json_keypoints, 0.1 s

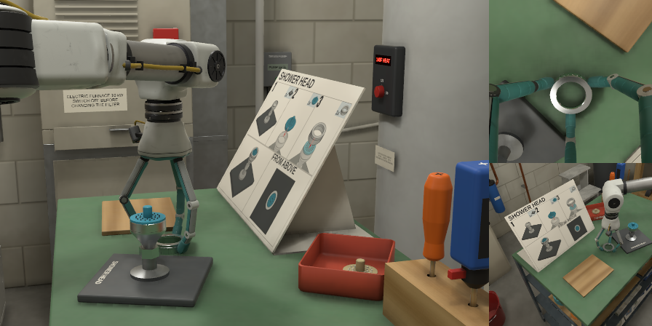R 587 -199 853, 0 0 -100, 100 -5 0, 54, tips 0 -33 199, 29 17 199, -30 17 200. Camera 403 -1213 1212, 29 93 -22, 95 -30 0
{"arm": {"points": [586.6, -199.2, 973.1, 549.7, -197.5, 853.0, 623.8, -201.3, 853.1], "thumb": [0.0, -32.5, 199.4], "index": [29.2, 17.0, 199.5], "middle": [-29.5, 17.3, 199.8]}}

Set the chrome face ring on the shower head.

{"arm": {"points": [587.3, -199.3, 974.7, 559.0, -197.9, 854.7, 615.9, -200.9, 854.7], "thumb": [0.0, -6.5, 191.4], "index": [-2.8, -2.0, 188.5], "middle": [3.5, -2.7, 187.7]}}
